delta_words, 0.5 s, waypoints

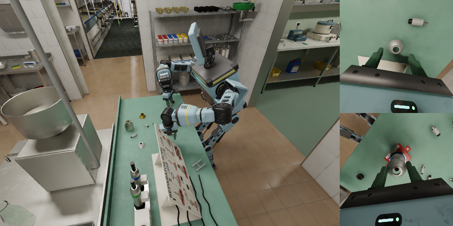R -15 728 1019, 14 99 -4, -34 1 -94, 53. L -26 816 749, 1 100 0, 98 -1 19, 70. Base. Camera 875, -2 62 78, 100 2 0

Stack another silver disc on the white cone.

R left 1 down 13 near 1 tipaway 0 close 10 L right 0 tipaway 0 B500500500
